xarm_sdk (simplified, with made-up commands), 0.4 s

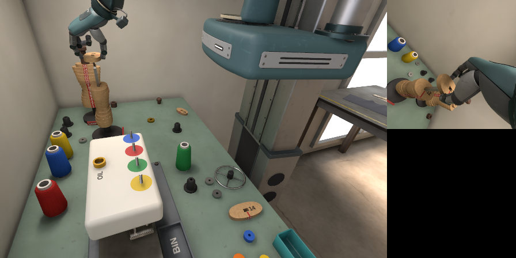R 466 -177 316, 3 -37 -93, 100 6 1, 29, tips 15 15 124, 15 75 125, 7 44 65. Base. Camera 306 511 478, -22 -81 -54, -97 22 7
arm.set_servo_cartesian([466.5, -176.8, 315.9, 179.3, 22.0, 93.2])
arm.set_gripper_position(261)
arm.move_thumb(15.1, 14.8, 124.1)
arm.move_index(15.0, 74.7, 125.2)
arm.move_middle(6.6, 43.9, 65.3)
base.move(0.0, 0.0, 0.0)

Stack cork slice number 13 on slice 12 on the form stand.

arm.set_servo_cartesian([467.0, -177.3, 292.9, 178.9, 21.6, 92.7])
arm.set_gripper_position(129)
arm.move_thumb(15.9, 21.8, 123.7)
arm.move_index(15.6, 67.8, 124.3)
arm.move_middle(6.6, 43.9, 65.2)
